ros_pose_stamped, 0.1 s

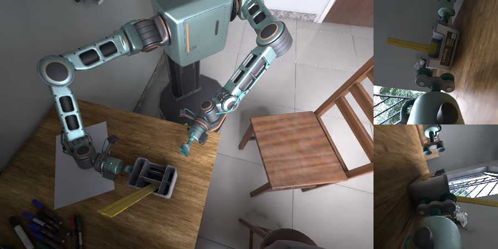R 527 -508 50, 70 71 -8, 5 6 100, 0. L 547 -333 61, 49 -87 -8, -3 7 -100, 40. Camera 760 -402 663, -44 19 -88, 47 88 -5
right_pose: {position: {x: 0.5274, y: -0.5083, z: 0.0501}, orientation: {x: 0.279, y: 0.680, z: 0.627, w: 0.260}}
right_gripper: {position: 0.0000}
left_pose: {position: {x: 0.5471, y: -0.3333, z: 0.0606}, orientation: {x: -0.184, y: 0.710, z: -0.657, w: 0.176}}
left_gripper: {position: 0.0400}

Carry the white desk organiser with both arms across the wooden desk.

right_pose: {position: {x: 0.5265, y: -0.5057, z: 0.0507}, orientation: {x: 0.283, y: 0.674, z: 0.627, w: 0.267}}
left_pose: {position: {x: 0.5470, y: -0.3333, z: 0.0606}, orientation: {x: -0.184, y: 0.710, z: -0.657, w: 0.176}}
